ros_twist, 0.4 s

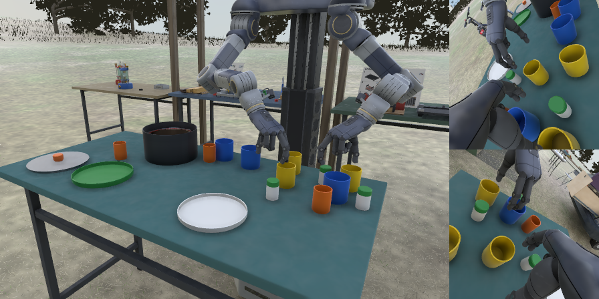R 482 145 107, 0 -1 -100, 24 97 0, 88, tips 15 -5 124, 23 98 125, 6 98 125, -10 40 66, -22 39 60. L 402 327 105, 0 0 -100, -62 78 0, 88, tips 15 5 124, 24 -98 125, 6 -98 125, -10 -41 66, -21 -39 60. Base. Camera 1299 535 426, -78 -54 -32, -57 82 0

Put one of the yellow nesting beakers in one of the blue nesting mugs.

right_twist: {linear: {x: 0.000, y: -0.001, z: 0.000}, angular: {x: 0.00, y: 0.00, z: 0.00}}
right_gripper: {position: 0.088}
right_thumb: {thumb_x: 0.000, thumb_y: 0.000, thumb_z: 0.000}
right_index: {index_x: 0.000, index_y: 0.000, index_z: 0.000}
right_middle: {middle_x: 0.000, middle_y: 0.000, middle_z: 0.000}
right_ring: {ring_x: 0.000, ring_y: 0.000, ring_z: 0.000}
right_little: {little_x: 0.000, little_y: 0.000, little_z: 0.000}
left_twist: {linear: {x: 0.000, y: -0.001, z: 0.000}, angular: {x: 0.00, y: 0.00, z: 0.00}}
left_gripper: {position: 0.088}
left_thumb: {thumb_x: 0.000, thumb_y: 0.000, thumb_z: 0.000}
left_index: {index_x: 0.000, index_y: 0.000, index_z: 0.000}
left_middle: {middle_x: 0.000, middle_y: 0.000, middle_z: 0.000}
left_ring: {ring_x: 0.000, ring_y: 0.000, ring_z: 0.000}
left_little: {little_x: 0.000, little_y: 0.000, little_z: 0.000}
cmd_vel: {linear: {x: -0.065, y: 0.033}, angular: {z: 0.163}}
